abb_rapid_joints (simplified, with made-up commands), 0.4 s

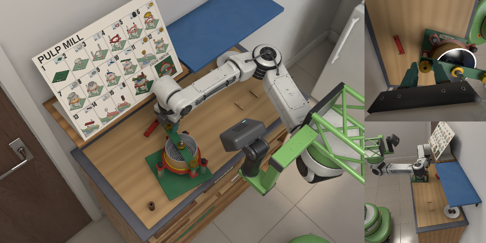R joints 27 97 -88 112 97 -90 -17, 805 182 208, 0 -1 -100, -98 -20 0, 39. Torso joints 402. Base. Camera 259 621 1359, 39 -36 -85, -67 -74 0
MoveAbsJ [27.2,96.9,-87.5,112.2,97.1,-90.3,-16.6], v10, fine, tool0;
g_MoveTo 38.9;
Set_torso [401.6];
Set_base [0.0,0.0,0.0];

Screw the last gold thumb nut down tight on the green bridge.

MoveAbsJ [27.2,97.0,-87.5,112.2,97.2,-90.3,-16.4], v10, fine, tool0;
g_MoveTo 0.0;
Set_base [0.0,-0.1,0.0];
